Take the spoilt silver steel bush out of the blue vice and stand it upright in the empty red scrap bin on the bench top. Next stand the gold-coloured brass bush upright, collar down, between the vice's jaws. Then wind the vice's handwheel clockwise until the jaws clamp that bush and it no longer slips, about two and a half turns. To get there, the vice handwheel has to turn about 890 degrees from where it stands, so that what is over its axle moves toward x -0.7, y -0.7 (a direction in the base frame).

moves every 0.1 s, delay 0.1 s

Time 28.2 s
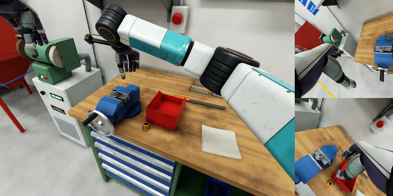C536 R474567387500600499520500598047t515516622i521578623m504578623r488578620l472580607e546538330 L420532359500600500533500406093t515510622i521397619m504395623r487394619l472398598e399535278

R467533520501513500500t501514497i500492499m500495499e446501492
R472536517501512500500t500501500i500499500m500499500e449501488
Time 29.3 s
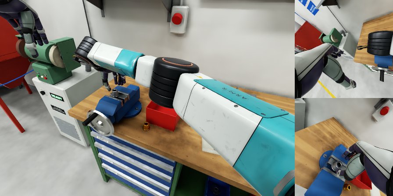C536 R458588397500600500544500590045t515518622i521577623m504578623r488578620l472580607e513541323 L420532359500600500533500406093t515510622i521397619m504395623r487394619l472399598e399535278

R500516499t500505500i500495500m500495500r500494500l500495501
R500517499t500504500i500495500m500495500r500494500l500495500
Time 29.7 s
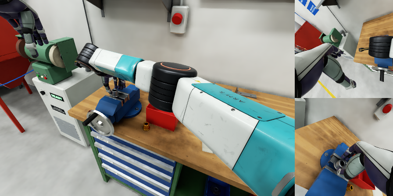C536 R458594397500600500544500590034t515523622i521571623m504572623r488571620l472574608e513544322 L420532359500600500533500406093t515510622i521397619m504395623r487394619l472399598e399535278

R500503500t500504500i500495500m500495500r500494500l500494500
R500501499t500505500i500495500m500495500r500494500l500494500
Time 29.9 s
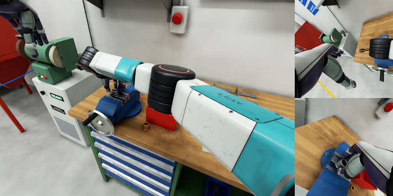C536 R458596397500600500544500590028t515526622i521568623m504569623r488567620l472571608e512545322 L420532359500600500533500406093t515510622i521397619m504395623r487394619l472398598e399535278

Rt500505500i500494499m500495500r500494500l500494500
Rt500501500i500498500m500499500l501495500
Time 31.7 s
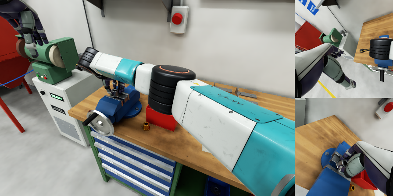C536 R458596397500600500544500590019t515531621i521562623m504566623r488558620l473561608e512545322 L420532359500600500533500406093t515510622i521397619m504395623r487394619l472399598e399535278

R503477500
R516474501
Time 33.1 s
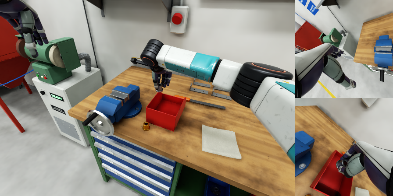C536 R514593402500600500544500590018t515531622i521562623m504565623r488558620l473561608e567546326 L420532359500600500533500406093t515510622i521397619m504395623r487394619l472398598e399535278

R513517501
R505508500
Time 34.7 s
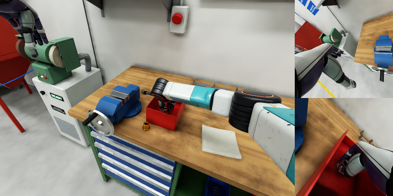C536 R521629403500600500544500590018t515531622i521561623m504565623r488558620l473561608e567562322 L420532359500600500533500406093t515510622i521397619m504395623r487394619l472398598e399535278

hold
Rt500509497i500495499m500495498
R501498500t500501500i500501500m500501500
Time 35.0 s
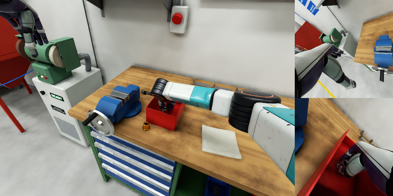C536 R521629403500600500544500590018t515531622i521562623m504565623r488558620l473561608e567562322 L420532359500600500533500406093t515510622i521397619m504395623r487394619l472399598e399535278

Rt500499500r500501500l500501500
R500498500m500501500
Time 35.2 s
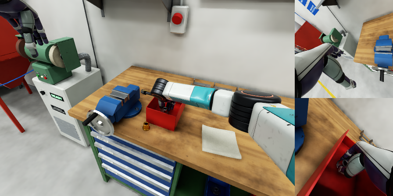C536 R521629403500600500544500590019t515530622i521562623m504565623r488558620l473561608e567562322 L420532359500600500533500406093t515510622i521397619m504395623r487394619l472399598e399535278

R500498499t500499500i500501500m500501500r500502500l500502500
R500496499500501500500r500502500l500502500
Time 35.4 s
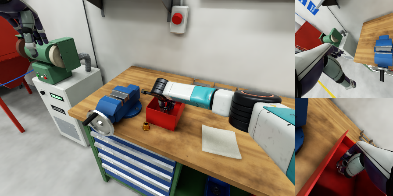C536 R521629403500600500544500590021t515529622i521563623m504567623r488559620l472561608e567562322 L420532359500600500533500406093t515510622i521397619m504395623r487394619l472398598e399535278

R500489499501504500500t500495499i500506500m500505499r500506500l500506500
R500481499502508501500t500493500i500510500m500507500r500511500l500511500
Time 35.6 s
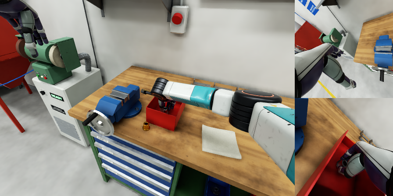C536 R521628403500600500544500590022t515528622i521564623m504567623r488560620l472563608e567562322 L420532359500600500533500406093t515510622i521397619m504395623r487394619l472398598e399535278

R501471499502513501500t500490500i500512500m500510500r500516500l500513500
R500464499503517501500i500509499l501510499
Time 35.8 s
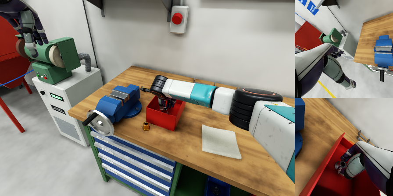C536 R521624403499600501549499587030t515525621i521568623m504571623r488565620l472567608e567560322 L420532359500600500533500406093t515510622i521397619m504395623r487394619l472399598e399535278

R498462498503518501500i500505499r500508499l500508499
R496465495503518501500
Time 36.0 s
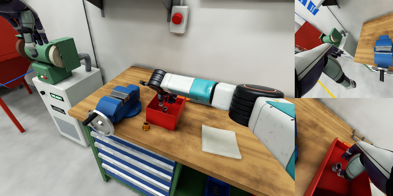C536 R521616403499600504560498580042t515520622i521575624m504577623r488575620l473575608e566558323 L420532359500600500533500406093t515510622i521397619m504395623r487394619l472399598e399535278

R492471490503518502500r500501500
R487478484503518502500e488488506
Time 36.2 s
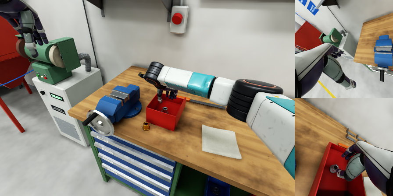C536 R520609402498600506570497571045t515518622i521577623m504578623r488578619l473579607e565555325 L420532359500600500533500406093t515510622i521397619m504395623r487394619l472398598e399535278

R482487477503519501500e487486505
R478493473504519501500e483487506
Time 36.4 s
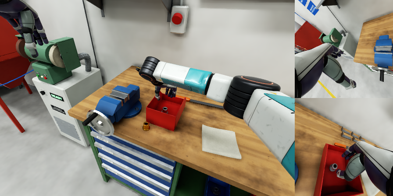C536 R518604398497600509580496560045t515518622i521577623m504578623r488578620l472580607e563553326 L420532359500600500533500406093t515510622i521397619m504395623r487394619l472399598e399535278

R475498470503518501500e480489505
R475500468503518501500e477490505
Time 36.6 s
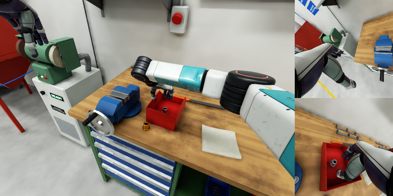C536 R513602393498599513588495548045t515518622i521577623m504578623r488578620l472580607e559550327 L420532359500600500533500406093t515510622i521397619m504395623r487394619l472399598e399535278

R474500467503518501500e476491504
R474501468503519501500e474492503
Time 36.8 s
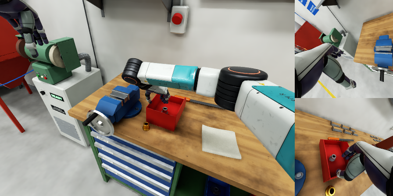C536 R508602386499599516593495536045t515518622i521577623m504578623r488578620l472580607e555548328 L420532359500600500533500406093t515510622i521397619m504395623r487394619l472398598e399535278

R476504472502519501500e472492502
R480509476502518502500e475495501
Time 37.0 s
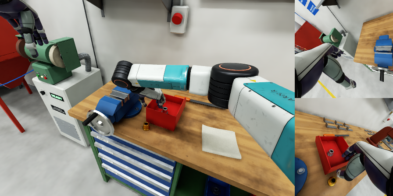C536 R502602379501598519598495522045t515518622i521577623m504578623r488578620l472580607e549546329 L420532359500600500533500406093t515510622i521397619m504395623r487394619l472399598e399535278

R486516483503518502500e476498500
R492522491503518501500e478501498
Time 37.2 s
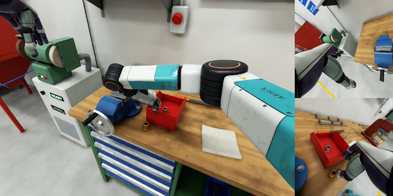C536 R498604374502598520600496508045t515518622i521577623m504578623r488578620l472580607e544545329 L420532359500600500533500406093t515510622i521397619m504395623r487394619l472399598e399535278

R497528499503518501500e478503497
R501531504503517502500e479506497
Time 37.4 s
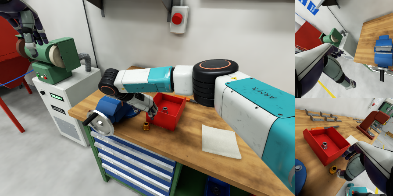C536 R496609372504597523600497494045t515518622i521577623m504578623r488578620l472580607e539545329 L420532359500600500533500406093t515510622i521397619m504395623r487394619l472399598e399535278

R502525505502513502500e486508496
R502517504501508501500
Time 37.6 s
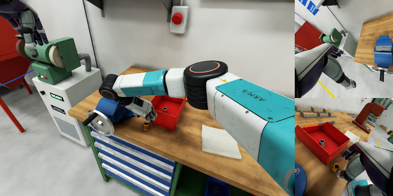C536 R496616373506597524598499480045t515518622i521577623m504578623r488578620l472580607e534546328 L420532359500600500533500406093t515510622i521397619m504395623r487394619l472399598e399535278

R501509502501504500500
hold
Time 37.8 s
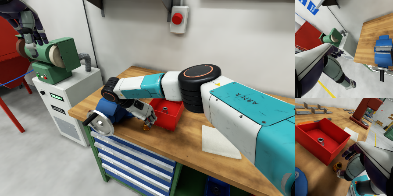C536 R496620374507597524596500474045t515518622i521577623m504578623r488578620l472580607e531549327 L420532359500600500533500406093t515510622i521397619m504395623r487394619l472398598e399535278

hold
hold
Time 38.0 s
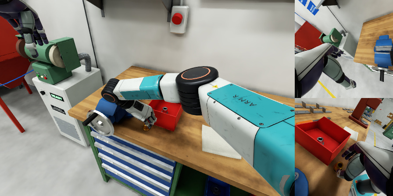C536 R496621374508597525596500473045t515518622i521577623m504578623r488578620l472580607e531549327 L420532359500600500533500406093t515510622i521397619m504395623r487394619l472399598e399535278

R501507500t500504500i500497500m500496500r500496500l500497501
R500515500t500505500i500495500m500494500r500494500l500495501
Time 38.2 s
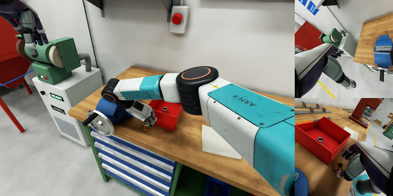C536 R496621374507597525596500473045t515518622i521577623m504578623r488578620l472580607e531549327 L420532359500600500533500406093t515510622i521397619m504395623r487394619l472399598e399535278

R500518500t500505500
R500516500t500504500i500496500m500494500r500494500l500495501
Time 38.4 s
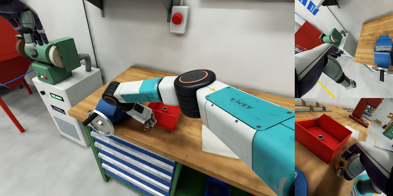C536 R496625374508597525596500473038t515521622i521574623m504574623r488574620l472576607e530551326 L420532359500600500533500406093t515510622i521397619m504395623r487394619l472399598e399535278

R500511499t500504500i500496500m500494500r500494500l500495500
R500506500m500494500r500494500
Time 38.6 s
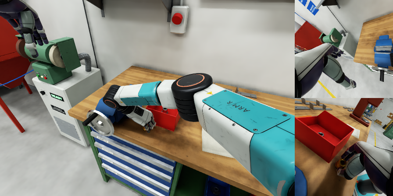C536 R497629374508597525596499473033t515523622i521572623m504571623r488571620l472574608e528553325 L420532359500600500533500406093t515510622i521397619m504395623r487394619l472398598e399535278

R500503500t500504500i500496500m500494500r500494500l500497500
Rt500504500i500496500m500499500r500494500l500495500
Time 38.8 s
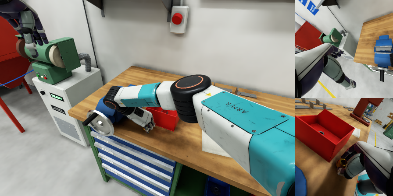C536 R497630375508597525596499473029t515525622i521569623m504568623r488567620l472571608e528554325 L420532359500600500533500406093t515510622i521397619m504395623r487394619l472399598e399535278

Rt500504500i500496500r500494500l500494500
Rt500504500i500496500r500494500
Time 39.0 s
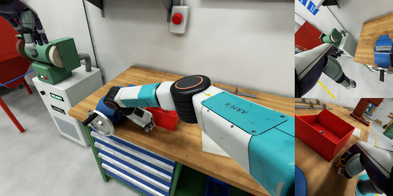C536 R497630375508597525596500473025t515527622i521567623m504566623r488563620l472568608e528554325 L420532359500600500533500406093t515510622i521397619m504395623r487394619l472399598e399535278

Rt499500500r500494500l500495500
Rt500506498m501497499r500500499
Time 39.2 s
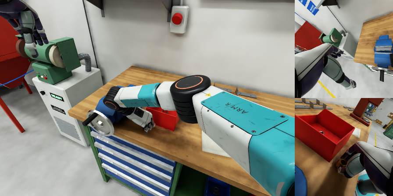C536 R496630375507597525596500473024t515528622i521566623m504567623r488560620l472565608e528554325 L420532359500600500533500406093t515510622i521397619m504395623r487394619l472399598e399535278

Rt501510497i499495499m501495499r500502500
Rt501512496i499495499
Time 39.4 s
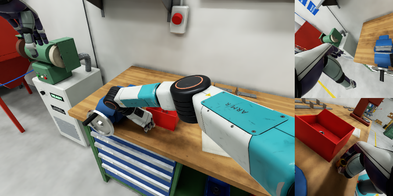C536 R496630375507597525596500473023t515529622i521566623m504566623r488558619l472563608e528554325 L420532359500600500533500406093t515510622i521397619m504395623r487394619l472398598e399535278

Rt501512496i499493498m500496499
Rt501513495m500496498
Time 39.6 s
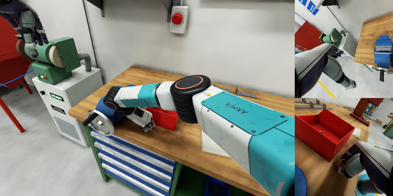C536 R496630375507597525596500473021t515530621i521566623m504565623r488560620l472562608e528554325 L420532359500600500533500406093t515510622i521397619m504395623r487394619l472399598e399535278

Rt501514496i500491498m500494498
Rr500499500l500499500
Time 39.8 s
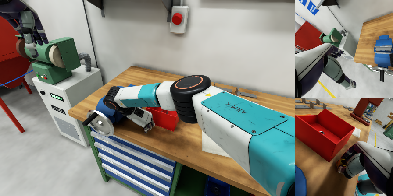C536 R496630375507597525596500473020t515530621i521566623m504566623r488560620l472562608e528554325 L420532359500600500533500406093t515510622i521397619m504395623r487394619l472399598e399535278

R500498499 L500501499t500498500i500501501m500502500r500502500l500501501
R500491498500496501500 L501506497501499500500t500495500i500504501m500505500r500505500l500503502
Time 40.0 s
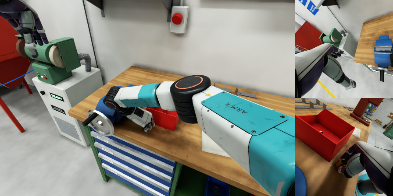C536 R496630374508597525596500473020t515530622i521565623m504565623r488560620l472562608e528554325 L420532359500600500533500406093t515510622i521397619m504395623r487394619l472399598e399535278

R500482498500492501500 L502514494502497499500t500492500i500508502m500508500r500508500l500506503
R500472497500488500500t502514495m500493498 L503521491503496499500t500490500i500510503m500510500r500510500l500508504
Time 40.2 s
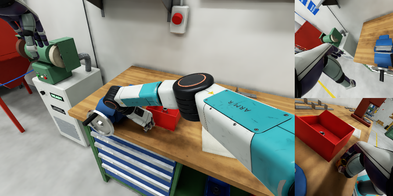C536 R496627374506597525597500477020t515530622i521565623m504565623r488560620l472561608e529553325 L420534358500600501534501406093t515507622i521399620m504398623r488398620l472400600e399537277

R499465496500485500500t502516495i499490498 L504528490503495498500t500489500i500507502m500511500r500511500l501508504
R498462496500483500500t502518493i499489497m500492497 L505533488503495498500t500489500i500506502m500512500r500511500l501507503
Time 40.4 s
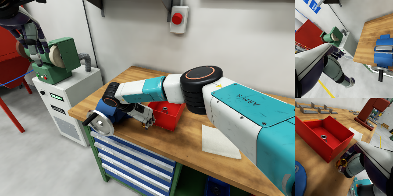C536 R496621373503597526599500487020t515531622i521565623m504565623r488560620l472561608e534549327 L421539356501600503537503407081t515501622i521405622m504404623r488404620l472405602e397541276

R499462496500482500500t502519493i499488497e518464506 L505535487504494498500t500489500i500507501m500512500r500511500l501507503
R499462496500483500500t502520493i499487497m501491497r500499500l501499500e516463504 L506535487504494498500t500491500i500509501m500512500r500511500l500508503
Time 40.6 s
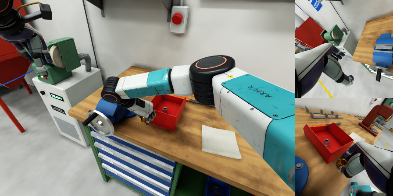C536 R495613373500597526600500500020t516531622i521565623m503565623r488560620l472561608e539543329 L422547354502600506541505409069t515494622i521408622m504412623r488411620l472410604e395547273

R499462496500483500500e516469502 L505536486503494498500t500493500i500510501m500505500r500504500l500509503
R498464497499483500500 L505536487504494498500t500495500i500505500m500505500r500504500l500504501
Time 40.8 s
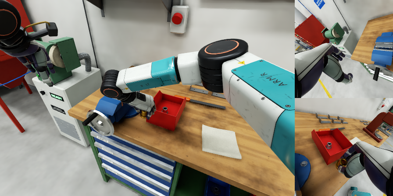C536 R495604372496596526599500513019t516531622i521565623m504565623r488559620l472561608e542535330 L423555351504599510545507411057t515488622i521414623m504419623r488418620l472415605e394554269

R496466499499483500500 L506536487504494498500t500496500i500503500r500503500l500504501
R492471503500482500500 L506536487504494498500t500501500
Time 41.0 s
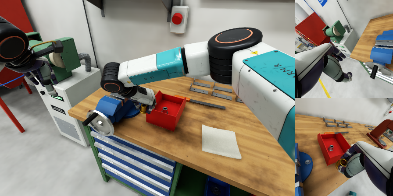C536 R494597371493597525596500526019t516531622i521565623m504565623r488559620l473560608e546529330 L425563348505599513550509414051t515485622i521418623m504420623r488419620l472418606e392560265

R489476506500482500500 L505536487504494498500t500500499i500503500
R484482510500483500500 L505536487503494498500t500499500i500503500e497521481
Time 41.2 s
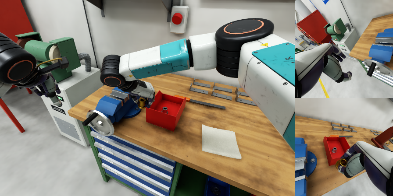C536 R492591372490597524592500540019t516531622i521565623m504565623r488559620l473560608e549524329 L426571346505599516554511416049t515485622i521419623m504422623r488421620l472420607e392566261

R480486514500483500500 L505536487503494498500i500503500
R476491518500483500500 L505536488504494498500t500493499m500502499
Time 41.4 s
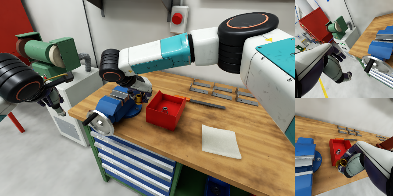C536 R488587375487597522586500551019t516531622i521565623m504565623r488559620l473560608e549522329 L427579343506598519558512419048t515484622i521421623m504422623r488421620l472420607e391571257

R473495521501482500500 L506536488504494498500t500501500m500500499
R472498522501482500500e486506501 L506537490504494498500t500497500i500501500m500501500
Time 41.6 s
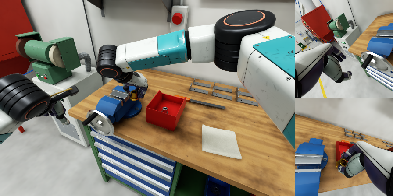C536 R483586379484597520578500562019t516531622i521565623m504565623r488559620l473560608e547521329 L428587341507597523562514422044t515481622i521422623m504423623r488421620l472420607e392576252

R472499523500483501500 L506537494504494498500t500502501m500499501
R471500523500483501500 L507537498504493498500t500501500
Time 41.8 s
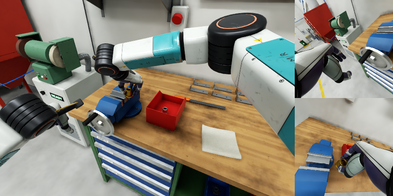C536 R476586384482597518569500572019t516531622i521565623m504565623r488559620l473560608e544522329 L429595339507596526565515426044t515482622i521422623m504423622r488421620l472420607e393581248

R471501523500482500500 L508536502504493498500m500499500
R473503522501483501500 L507532506504495499500e511515496
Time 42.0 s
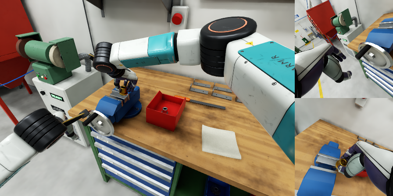C536 R470586389480597515559500581019t516531622i521565623m504565623r488559620l473560608e540524329 L431603339507595529569516430045t515483622i521422623m504422623r488421620l472420607e395585245

R476506519501486501500 L506527508504496499500e510511499
R485512512500491501500 L504519507503496499500
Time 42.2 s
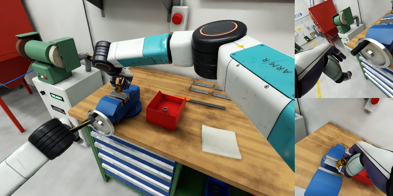C536 R464587394478597512549500587019t516531622i521565623m504565623r488559620l473560608e536525329 L432610341507594532572518433046t515483622i521422623m504422623r488421620l472420607e398589244

R494515505 L503513505
R499511501 L502506502
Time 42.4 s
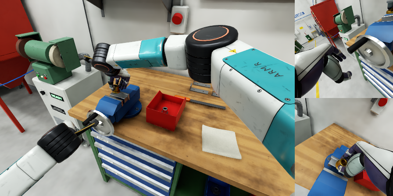C536 R461590396477597511544501590019t516531622i521565623m504565623r488559620l473560608e533527329 L433614342507594534574518435046t515483622i521422623m504422623r488421620l472420607e400591244

R500503499501500500500
R500499499
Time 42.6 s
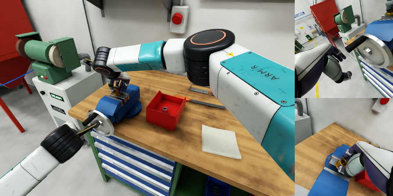C536 R461592396477597511544500590019t516531622i521565623m504565623r488559620l473560608e532529328 L433615343507594534574518435046t515483622i521422623m504422623r488421620l472420607e400591244

Rt501520493i500488497
hold
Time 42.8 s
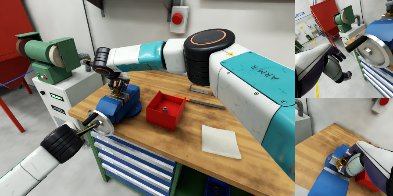C536 R461592396477597511544500590019t516531622i521565623m504565623r488559620l473560608e533529329 L433615343507594534574518435046t515483622i521422623m504422623r488421620l472420607e400591244

L500499500500499500500
R501501500
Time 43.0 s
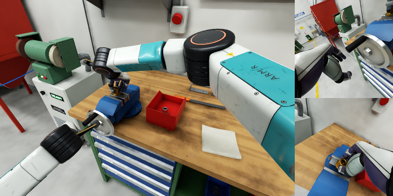C536 R461592396477597511544500590019t515531622i522564623m504565623r488559620l473560608e532529329 L433615343507594534574518435046t515483622i521422623m504422623r488421620l472420607e400591244

R501505500
R501508500
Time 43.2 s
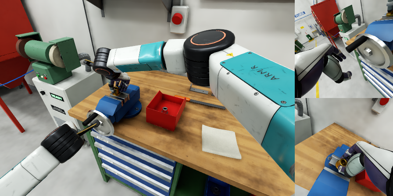C536 R461593396477597511544500590019t515531622i522564623m504565623r488559620l473560608e533529329 L433615343506594534575518436046t515483622i521422623m504422623r488421620l472420607e401591245

R501508500
R501505499
